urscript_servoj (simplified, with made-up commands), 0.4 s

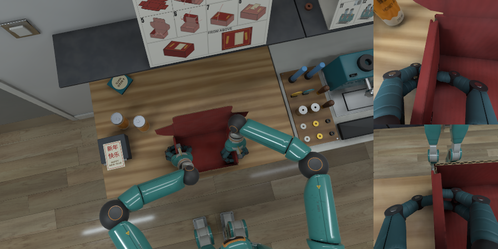R joints 102 39 -90 67 120 -93 -43, 462 -99 17, -55 3 -84, 1 100 2, 4, tips 0 -9 129, 12 12 130, -12 12 130. L joints 100 53 -95 110 -136 74 8, 564 147 10, 57 14 -81, 10 -99 -11, 4, tips 0 9 127, 12 -12 132, -12 -13 130. Torso joints 425. Base. Camera 449 119 1193, 18 -3 -98, -20 -98 0
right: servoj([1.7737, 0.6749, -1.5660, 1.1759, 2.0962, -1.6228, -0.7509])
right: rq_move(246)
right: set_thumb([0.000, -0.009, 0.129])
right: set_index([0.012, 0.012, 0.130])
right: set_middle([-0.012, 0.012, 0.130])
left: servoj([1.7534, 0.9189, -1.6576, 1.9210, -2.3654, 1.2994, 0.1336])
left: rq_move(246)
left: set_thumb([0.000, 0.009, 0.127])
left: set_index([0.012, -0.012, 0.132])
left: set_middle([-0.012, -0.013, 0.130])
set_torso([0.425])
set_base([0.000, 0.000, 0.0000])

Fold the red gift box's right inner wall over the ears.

right: servoj([1.7655, 0.6347, -1.5712, 1.1056, 2.1148, -1.6745, -0.7785])
right: rq_move(232)
right: set_thumb([0.000, -0.015, 0.128])
right: set_index([0.012, 0.017, 0.130])
right: set_middle([-0.012, 0.017, 0.129])
left: servoj([1.7506, 0.9282, -1.6569, 1.9277, -2.3719, 1.2876, 0.1343])
left: rq_move(255)
left: set_thumb([0.000, -0.004, 0.116])
left: set_index([0.012, 0.001, 0.126])
left: set_middle([-0.012, -0.003, 0.125])
set_base([0.000, 0.000, 0.0001])
